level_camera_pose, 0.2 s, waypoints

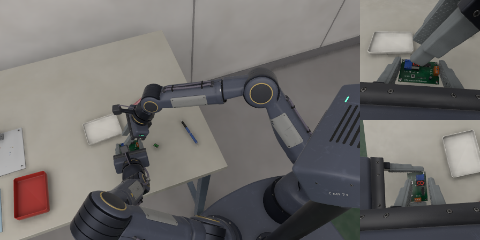R -196 925 506, -49 86 -13, -26 0 96, 29. L -194 971 501, -23 45 86, 97 0 26, 69. Camera 1061, -1 85 53, 100 1 0
R451731376451586487474500596029 L452743375477545586597500526069

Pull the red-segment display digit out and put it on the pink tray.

R450735376 L451743375477545586597500526056
